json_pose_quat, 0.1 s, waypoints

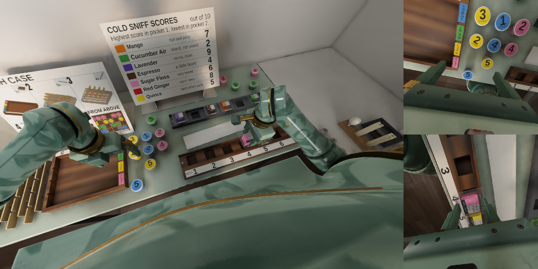R 299 -271 94, 1 0 -100, 100 1 1, 48. L 342 201 142, 0 0 -100, 0 -100 0, 110. Base. Camera 128 -19 573, 44 -14 -89, -30 -95 0
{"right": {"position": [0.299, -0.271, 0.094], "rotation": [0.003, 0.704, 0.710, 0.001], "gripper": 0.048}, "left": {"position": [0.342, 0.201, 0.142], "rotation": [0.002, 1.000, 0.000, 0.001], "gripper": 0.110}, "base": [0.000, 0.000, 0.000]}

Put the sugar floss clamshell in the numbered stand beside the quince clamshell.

{"right": {"position": [0.299, -0.271, 0.065], "rotation": [0.002, 0.708, 0.706, 0.001], "gripper": 0.042}, "left": {"position": [0.341, 0.200, 0.142], "rotation": [0.000, 1.000, 0.000, 0.000]}, "base": [0.000, 0.000, -0.001]}
